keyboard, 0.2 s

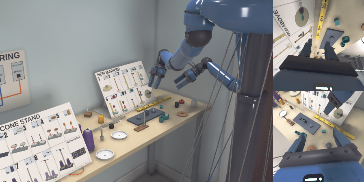R 269 642 1812, -78 62 -3, -3 0 100, 94. L 116 681 1877, -33 88 -34, 72 0 -70, 44. Base. Camera 822, 0 36 93, 100 -1 0

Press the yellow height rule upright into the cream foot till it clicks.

R> f19 L> f19
